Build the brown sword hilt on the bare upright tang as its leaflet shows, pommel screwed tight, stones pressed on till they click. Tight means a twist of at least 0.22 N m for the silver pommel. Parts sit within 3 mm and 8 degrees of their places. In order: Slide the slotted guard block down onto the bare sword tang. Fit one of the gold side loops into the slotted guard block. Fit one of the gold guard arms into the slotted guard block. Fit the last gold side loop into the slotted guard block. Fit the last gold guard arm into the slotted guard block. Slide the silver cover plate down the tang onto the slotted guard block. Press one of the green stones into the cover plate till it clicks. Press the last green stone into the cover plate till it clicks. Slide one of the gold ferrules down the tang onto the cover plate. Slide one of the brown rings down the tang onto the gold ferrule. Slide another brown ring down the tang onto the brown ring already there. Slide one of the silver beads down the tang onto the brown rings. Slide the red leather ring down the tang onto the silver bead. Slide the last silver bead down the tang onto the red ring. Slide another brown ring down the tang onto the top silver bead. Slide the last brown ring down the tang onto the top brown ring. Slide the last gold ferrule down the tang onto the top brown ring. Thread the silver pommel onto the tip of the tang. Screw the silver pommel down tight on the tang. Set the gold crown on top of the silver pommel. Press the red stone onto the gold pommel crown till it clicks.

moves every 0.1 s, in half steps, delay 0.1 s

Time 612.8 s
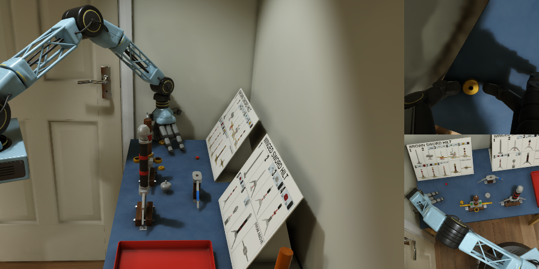C522 R462694707503600496556495418043t500466657i530623659m500532660r470624657e392552649

hold
Rt500499502
Rt500502502i500502498m500498500
Rt500506501m500495500
hold
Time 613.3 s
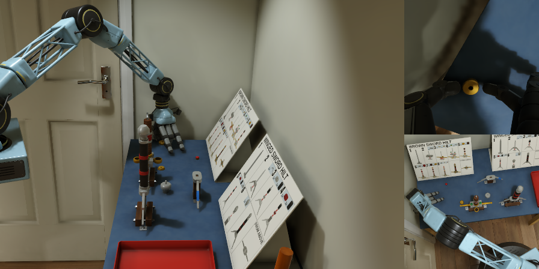C522 R462694707504600496556495418043t500466657i530623659m500532660r470624657e392551649

R502506498m500495500
Rt500503501m500495500
Rt500502501m500495500
Rt500502501m500495500
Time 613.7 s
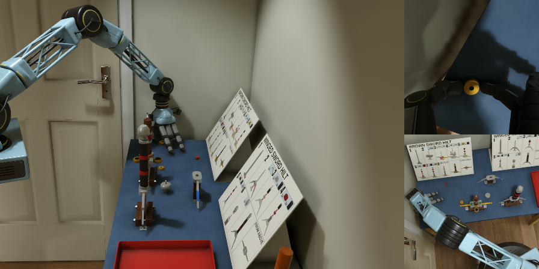C522 R462694707504600496556495418032t500471657i530622660m500526660r470624657e392552649

Rt500499500m500498499
Rt500500499i500501499m500496498r500498502
Rt500501499i500495504m500495497r500493506
Ri500492506r500490508
Rt500504500i500491507m500495498r500491507
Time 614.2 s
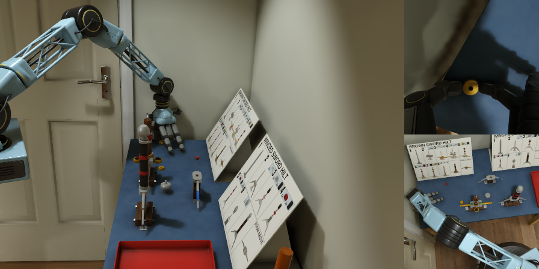C522 R462694707504600496556495418030t500470656i530620661m500524660r470623659e392552649

R500502498i500494504r500492506
R500498498i500496503r500492505
R500492498m500495499r500492505
R498482498t500504499i500498501r500492505
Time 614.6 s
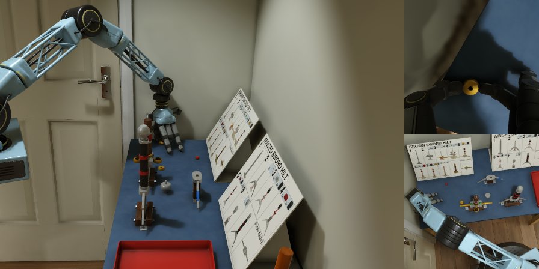C522 R462693707504600496556494418029t500471657i530610669m500523659r470612667e391551650

R498472494m500494498r500492505
R499460480r500492505
R500446462i500496502
R496426440i500494503
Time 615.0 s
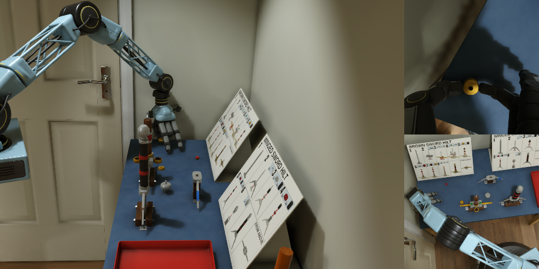C522 R462688705504600496556494418029t500471657i530608670m500523660r470602673e390547648

R494410426
R493400416i500494503
R495396412i500494503
R495396410
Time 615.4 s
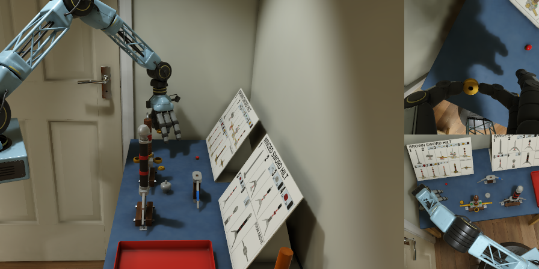C522 R461671691505600496556494418029t500471657i530602673m500523660r470599675e386530637

R497396408i500496502
R496400406
R496402404500500502500i500497501m500494498
R494404400
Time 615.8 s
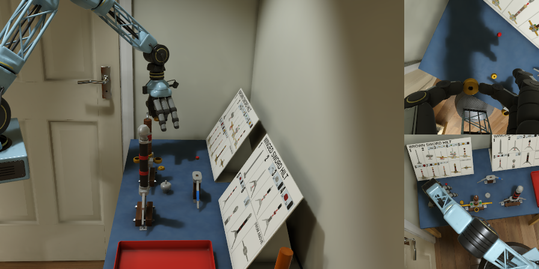C522 R460649672505600497556495418028t500471657i530597676m500523660r470599675e379512620

R494408396
R494416392
R495424386
R495438382
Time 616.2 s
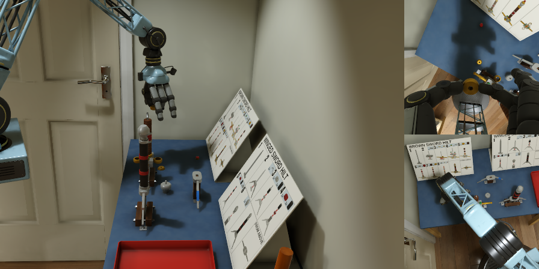C522 R458633654504600498556495418028t500471657i530594676m500523660r470599675e372498602

R493454382
R494474394
R493488414
R496498438
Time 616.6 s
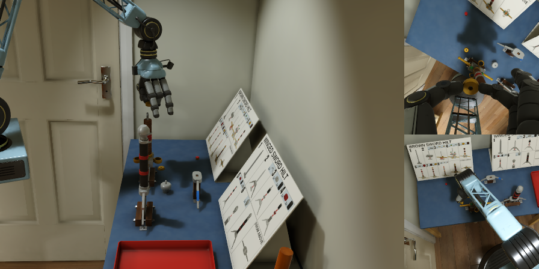C522 R456621627504600498556496417028t500471657i530594676m500523660r470599675e365490585

R498504460
R499502482
hold
R500500500
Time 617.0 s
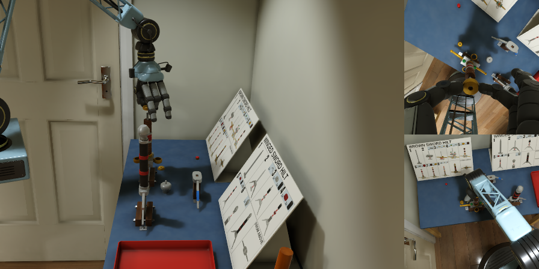C522 R455621618504600497556495418028t500471657i530594676m500523660r470599675e363488581

hold
hold
R500506500502500502500
R500510500504500506500
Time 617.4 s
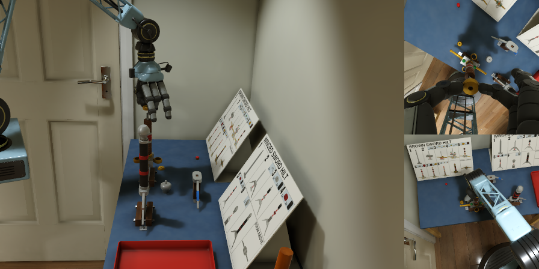C522 R455621617504600497556495418028t500471657i530594676m500523660r470599675e363488581

R502514500
R502512500
R498510500
R500508500
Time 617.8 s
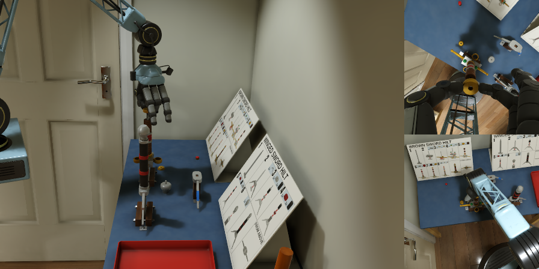C522 R456623618501600498556498417028t500471657i530594676m500523660r470599675e365489582

R500508500
R500508500
R500510500
R500512500
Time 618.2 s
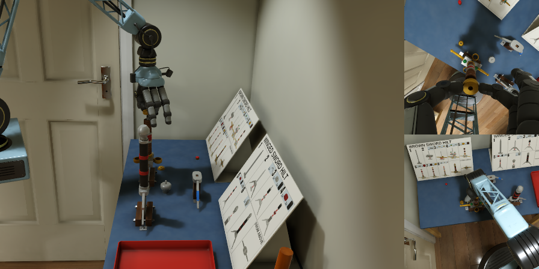C522 R455625618501600498556498417028t500471657i530594676m500523660r470599675e366490583

R500514500
R500514498
R500516498
R500516500502500500500
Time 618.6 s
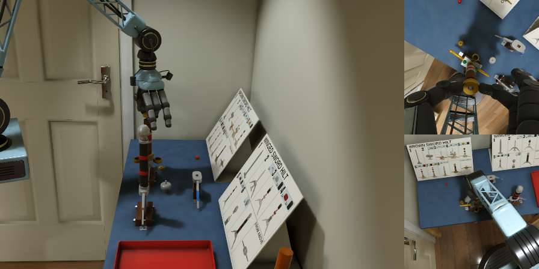C522 R456628618501600498556498417028t500471657i530594676m500523660r470599675e367490584

R500512500
R500510500
hold
R500502500
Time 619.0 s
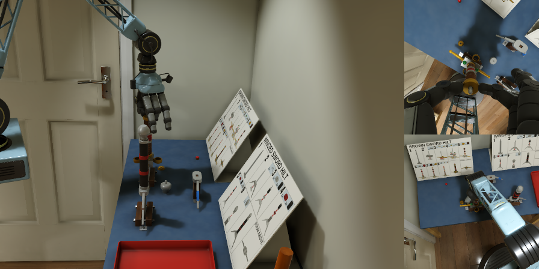C522 R456631618501600499556499417028t500471657i530594676m500523660r470599675e368491585

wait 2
Rt500503499m500496499
Rt500501500m500499500
Rt500499500m500501500
hold
Rt500499500m500501500
Rt500498500m500501500
Rt500496500m500503500
Rt500492502i500510495m500509500r500508495
Rt500493501i500517491m500508500r500514491
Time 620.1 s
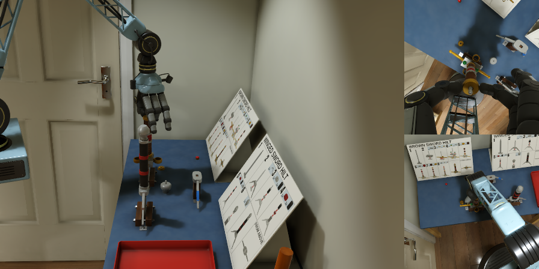C522 R456631618501600499556499417033t500469657i530594676m500525660r470599675e369491585

Rt500497500i500517491m500505500r500519487
Rt500500499i500516490r500515489
Rt500502500i500515489r500513490
Ri500512491
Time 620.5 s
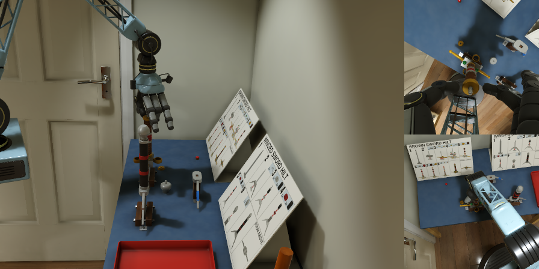C522 R456631618501600499556499417045t500464658i530612667m500533660r470616664e369491585

Ri500508493r500505496
hold
R500498500t500503500m500498500
R506492504t500507500m500495500r500501499
R513486509t500506500m500495500
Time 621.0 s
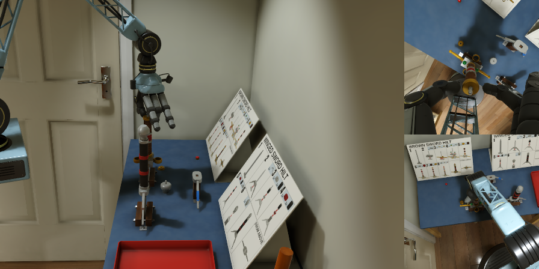C522 R456631618501600499556499417043t500466658i530621660m500532660r470624658e369491585

R517484513498496500500t500505500m500495500
R517486513498492502500t500503500m500495500
R515492515496480504500t500503500m500496500
R513502519494468506500
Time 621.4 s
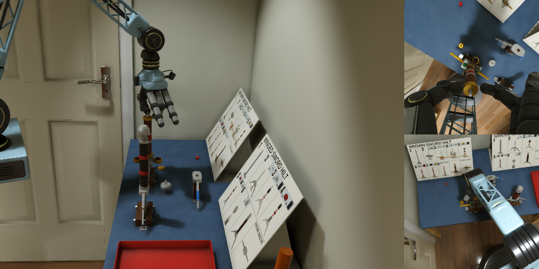C522 R458628620501600498559498419032t500472658i530621660m500527660r470625657e370491586

R510520531490454507500t500500499i500503497m500497499r500499501
R506540542488446507500t500499500m500499500r500501500
R499560550486442505500t500499500
R495572550486442503500t500502499i500502498m500496499r500497502
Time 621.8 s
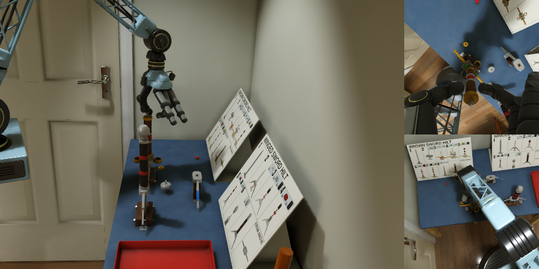C522 R461631626497600492581497441027t500473658i530621661m500523660r470625657e376496593

R491580543486442503500t500502500i500505496m500501500r500499501
R486586531486444501500m500501500r500501499
R483590515486450501500r500505496
R480588501488456499500r500503497
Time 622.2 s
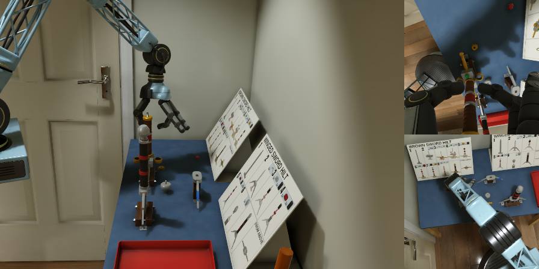C522 R459648634500598480598496480025t500474658i530621660m500523660r470622660e382504605

R481578489490466499500
R483564483492476498500
R487548485496486498500
R491538488498492498500
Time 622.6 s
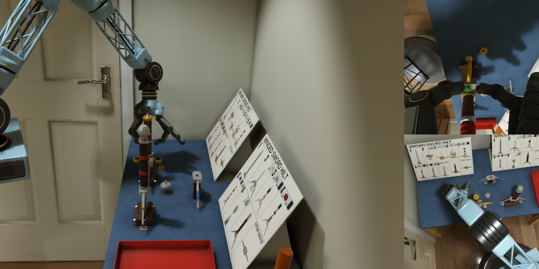C522 R456663634506596474600495504026t500474658i530623659m500524660r470625657e385510613

R498530494
R500528498
R500522500
R500516498
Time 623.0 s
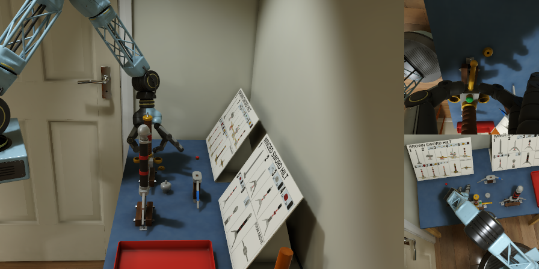C522 R455672632508596472599495510026t500474658i530623659m500524660r470625657e387513617

R500508500
hold
hold
hold
Rt500502500m500498500
